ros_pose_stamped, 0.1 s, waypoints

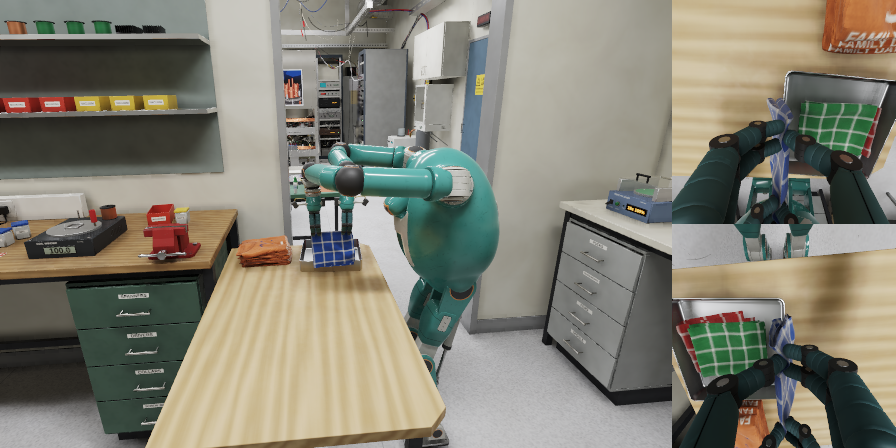R 346 7 171, 3 3 -100, -1 100 3, 0, tips 0 -6 142, 12 7 145, -12 6 144. L 461 2 168, -4 2 -100, -1 -100 -2, 0, tips 0 7 143, 12 -7 144, -12 -9 144. Base. Camera 449 1390 668, -4 -95 -32, -100 5 -2
right_pose: {position: {x: 0.3460, y: 0.0066, z: 0.1706}, orientation: {x: -0.002, y: 1.000, z: 0.014, w: 0.017}}
right_gripper: {position: 0.0000}
right_thumb: {thumb_x: 0.0000, thumb_y: -0.0060, thumb_z: 0.1423}
right_index: {index_x: 0.0115, index_y: 0.0067, index_z: 0.1446}
right_middle: {middle_x: -0.0115, middle_y: 0.0059, middle_z: 0.1439}
left_pose: {position: {x: 0.4611, y: 0.0020, z: 0.1684}, orientation: {x: -1.000, y: 0.003, z: 0.019, w: 0.008}}
left_gripper: {position: 0.0000}
left_thumb: {thumb_x: 0.0000, thumb_y: 0.0074, thumb_z: 0.1427}
left_index: {index_x: 0.0115, index_y: -0.0072, index_z: 0.1443}
left_middle: {middle_x: -0.0115, middle_y: -0.0087, middle_z: 0.1444}
base: {forward: 0.0000, left: 0.0000, turn_left: 0.000}

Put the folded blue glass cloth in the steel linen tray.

right_pose: {position: {x: 0.3449, y: -0.0125, z: 0.1639}, orientation: {x: -0.008, y: 1.000, z: 0.015, w: 0.017}}
right_gripper: {position: 0.0003}
right_thumb: {thumb_x: 0.0000, thumb_y: 0.0170, thumb_z: 0.1280}
right_index: {index_x: 0.0115, index_y: -0.0132, index_z: 0.1344}
right_middle: {middle_x: -0.0115, middle_y: -0.0119, middle_z: 0.1346}
left_pose: {position: {x: 0.4611, y: -0.0177, z: 0.1618}, orientation: {x: -1.000, y: -0.005, z: 0.019, w: 0.009}}
left_gripper: {position: 0.0002}
left_thumb: {thumb_x: 0.0000, thumb_y: -0.0163, thumb_z: 0.1285}
left_index: {index_x: 0.0115, index_y: 0.0110, index_z: 0.1352}
left_middle: {middle_x: -0.0115, middle_y: 0.0112, middle_z: 0.1345}
base: {forward: -0.0003, left: 0.0002, turn_left: 0.000}
